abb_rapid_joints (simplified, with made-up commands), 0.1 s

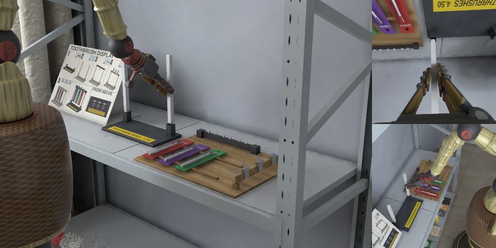R joints -12 10 44 105 -1 -27 0, 657 136 196, 72 16 -67, -21 98 0, 15. Torso joints 255. Base. Camera -355 -1475 707, 53 78 -32, 82 -57 -2
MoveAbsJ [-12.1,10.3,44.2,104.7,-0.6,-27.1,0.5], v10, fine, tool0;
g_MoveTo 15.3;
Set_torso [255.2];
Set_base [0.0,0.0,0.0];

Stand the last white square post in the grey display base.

MoveAbsJ [-12.1,11.9,45.3,103.9,-0.5,-29.0,0.4], v100, fine, tool0;
g_MoveTo 0.0;
Set_base [0.1,0.0,0.0];
